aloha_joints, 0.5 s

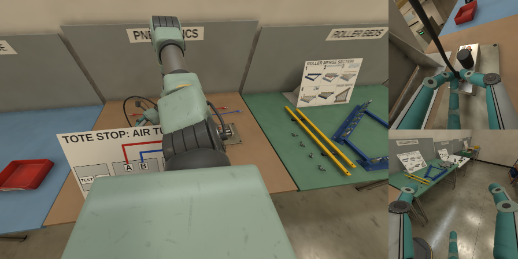R joints 101 114 -55 137 -78 62 -77, 318 -363 447, 83 43 -35, 28 -87 -41, 142, tips 0 -82 147, 71 41 147, -71 41 147. L joints 24 112 -120 103 -81 72 61, -217 503 85, -72 -51 -47, -57 82 0, 5, tips 0 22 145, 4 -1 146, -5 0 147. Torso joints 398. Base. Head 85 49. Camera 28 76 580, 6 65 -75, 100 -9 0
[0.415, 1.946, -2.086, 1.795, -1.414, 1.265, 1.059, 0.04, 0.000, 0.022, 0.145, 0.004, -0.001, 0.146, -0.005, 0.000, 0.147, 1.755, 1.983, -0.956, 2.386, -1.366, 1.078, -1.340, 1.00, 0.000, -0.082, 0.147, 0.071, 0.041, 0.147, -0.071, 0.041, 0.147, 0.398, 0.000, 0.000, 0.000, 1.483, 0.856]

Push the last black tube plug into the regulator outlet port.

[0.428, 1.927, -2.098, 1.781, -1.398, 1.249, 1.049, 0.19, 0.000, -0.001, 0.133, -0.026, 0.016, 0.118, 0.028, 0.016, 0.116, 1.754, 1.981, -0.949, 2.388, -1.368, 1.081, -1.335, 1.00, 0.000, -0.082, 0.147, 0.071, 0.041, 0.147, -0.071, 0.041, 0.147, 0.398, 0.000, 0.000, 0.000, 1.483, 0.856]
